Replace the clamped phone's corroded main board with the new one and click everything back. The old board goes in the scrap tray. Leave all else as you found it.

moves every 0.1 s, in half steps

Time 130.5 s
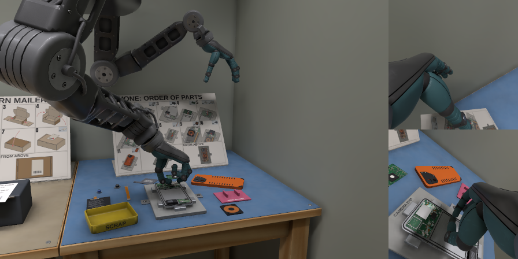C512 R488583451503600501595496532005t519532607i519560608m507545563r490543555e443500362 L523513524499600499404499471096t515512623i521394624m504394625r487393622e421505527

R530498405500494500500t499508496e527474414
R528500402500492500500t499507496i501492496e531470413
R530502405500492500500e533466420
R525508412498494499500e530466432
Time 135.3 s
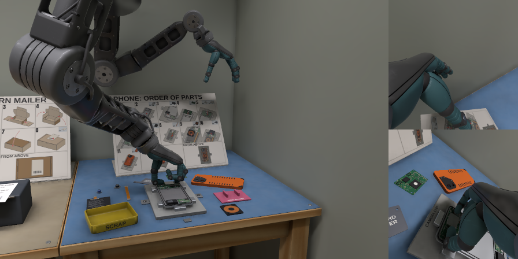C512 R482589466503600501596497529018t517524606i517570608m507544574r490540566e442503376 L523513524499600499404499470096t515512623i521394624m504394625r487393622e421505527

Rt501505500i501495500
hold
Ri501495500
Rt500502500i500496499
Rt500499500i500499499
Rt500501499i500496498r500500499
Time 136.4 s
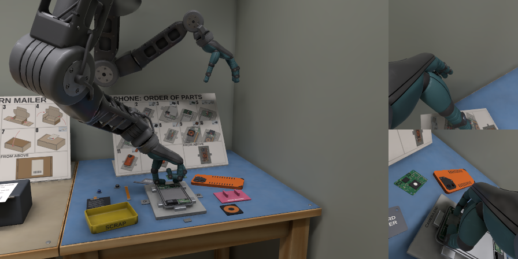C512 R482589466503600501596497529011t517528607i518564609m507544571r490541563e442503376 L524513524499600499404499470096t515512623i521394624m504394625r487393622e421505527

R500492500i502490496r500500498
R498490499t501509496i502489495m500500498
R498488499t501510496i502488494m500500498r500501498
R498486499t501511495i502487493m500500497r500501498
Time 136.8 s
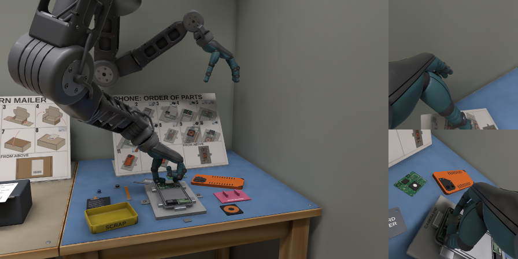C512 R482587466503600501596497529011t518528607i517564609m507544569r490541561e441503375 L524512524499600499404499471096t515512623i521394624m504394625r487393622e421505527

R500492500t500512494m500500497r500501497
R502494501m500500497
Rt500510495i502488494m500500497r500501497
Ri502489494m500501498
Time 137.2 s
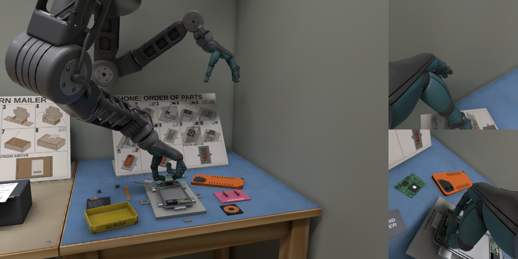C512 R482586466503600501596497529011t518528607i517564609m507544565r490542558e441503375 L524513524499600499404499470096t515512623i521394624m504394625r487393622e421505527

Rt500509496m500501498
Rt500508496i502490495
R498498499
R491492503500496500500r500500499
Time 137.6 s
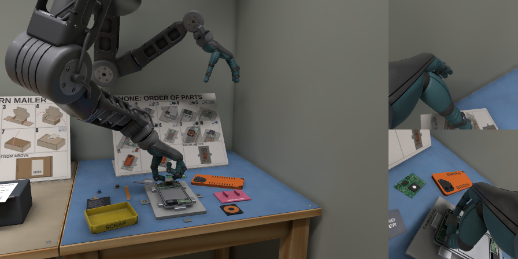C512 R482586466503600501596497529011t518528607i518564609m507545563r490543556e441503375 L524513524499600499404499470096t515512623i521394624m504394625r487393622e421505527

R479486508500488500500
R455488517500478500500e502500488
R432494525500470500500
R417498531500466500500
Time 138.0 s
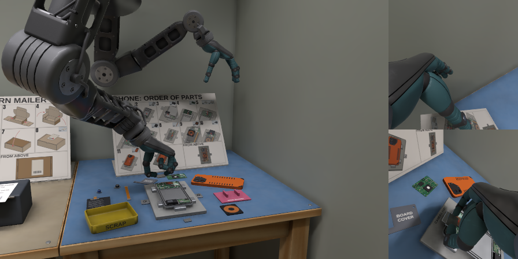C512 R474584469503600501591497542011t518528607i518564609m507545563r490543556e441502373 L524513524499600499404499470096t515512623i521394624m504394625r487393622e421506527

R410498533502466501500
R408500532502466501500
R410502533499464502500
R415508530499464502500
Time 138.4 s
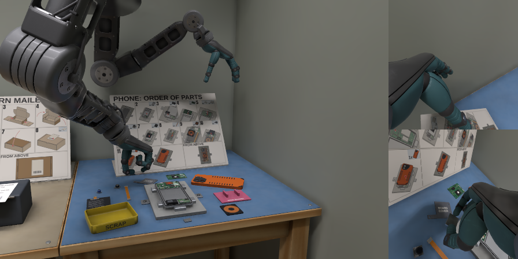C512 R455584476502600502577497563011t518528607i518564609m507545563r490543556e439502374 L523513524499600499404499470096t515512623i521394624m504394625r487393622e421505527

R424516529500468500500
R441532521500480500500
R459544517
R479544508
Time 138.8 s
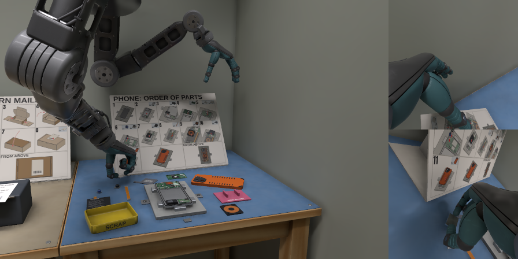C512 R442590481502600501567497574011t518528607i518564609m507545563r490543556e439502380 L523513524499600500404499470096t515512623i521394624m504394625r487393622e421505527

R491536501
R498524499
R502514501
hold
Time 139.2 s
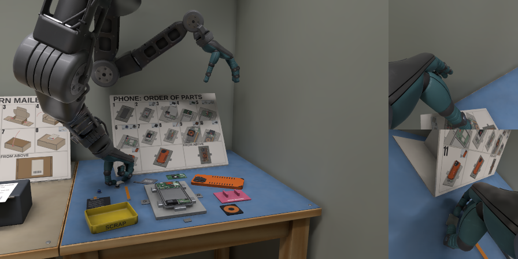C512 R441594481502600502567497574012t518528607i518564609m507545563r490543556e439503383 L523513524499600499404499470096t515512623i521394624m504394625r487393622e421505527

hold
Rt500507498i502492497
Rt500502499i501497499
Rt500499500i500501500
Rt500496500i499503500
